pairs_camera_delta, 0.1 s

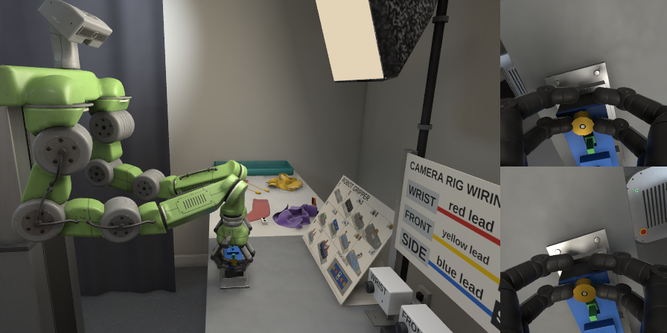R -53 313 1005, -1 97 24, -98 -5 17, 14, tips 18 -17 129, 18 13 128, -18 19 130, -18 -18 129. L -61 268 1182, -2 97 24, 98 6 -18, 13, tips 18 16 128, 18 -13 127, -18 -18 129, -18 17 129. Base. Camera 604, 2 -97 -25

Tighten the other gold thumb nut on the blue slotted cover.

R: position x=-3 y=+0 z=+1 rotation rx=-0.1 ry=+8.7 rz=+2.3 grip=+1 thumb thumb_x=+0 thumb_y=-1 thumb_z=+0 index index_x=+0 index_y=+2 index_z=+0 middle middle_x=+0 middle_y=-4 middle_z=-2 ring ring_x=+0 ring_y=+3 ring_z=-2 | L: position x=+2 y=+0 z=-1 rotation rx=-0.1 ry=+8.2 rz=+2.1 grip=-9 thumb thumb_x=+0 thumb_y=-2 thumb_z=-1 index index_x=+0 index_y=+4 index_z=-2 middle middle_x=+0 middle_y=+9 middle_z=-5 ring ring_x=+0 ring_y=-9 ring_z=-5 | base forward=+0 left=+0 turn_left=+0.0
